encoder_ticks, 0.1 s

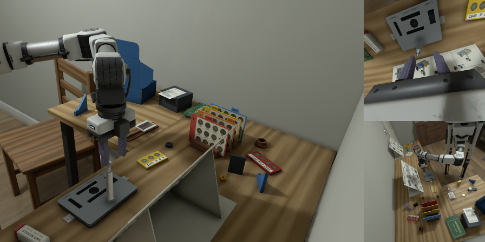R joints -8 98 84 101 82 93 143, 613 -346 162, 2 -1 -100, 83 55 1, 44. Torso joints 620. Base. Camera 552 -963 606, 32 82 -48, 95 -31 9
1954,3165,3007,3198,2979,3110,3674,44,620,0,0,2048

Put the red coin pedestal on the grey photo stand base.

1917,3173,3004,3190,2988,3086,3514,60,620,0,0,2048
